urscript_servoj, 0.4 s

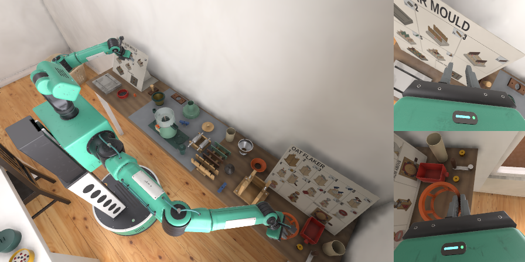R joints 81 92 -99 55 -109 46 51, 389 -1014 125, 18 -60 -78, -96 -29 0, 7. L joints 72 68 -63 103 -119 82 53, 650 472 237, 49 18 -85, 36 -93 1, 32. Torso joints 624. Base. Camera 17 -826 1158, 42 40 -81, 68 -73 -1
servoj([1.4120, 1.5991, -1.7325, 0.9605, -1.9106, 0.8003, 0.8897]) # right
rq_move(239) # right
servoj([1.2606, 1.1940, -1.0995, 1.7998, -2.0767, 1.4294, 0.9301]) # left
rq_move(181) # left
set_torso([0.624])
set_base([0.000, 0.000, 0.0000])

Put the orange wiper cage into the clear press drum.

servoj([1.5225, 1.6874, -1.5192, 1.0975, -1.9665, 0.9973, 0.6600]) # right
rq_move(255) # right
servoj([1.1827, 1.1378, -1.1258, 1.9430, -2.1510, 1.3444, 0.9542]) # left
rq_move(180) # left
set_torso([0.622])
set_base([0.000, 0.000, 0.0003])
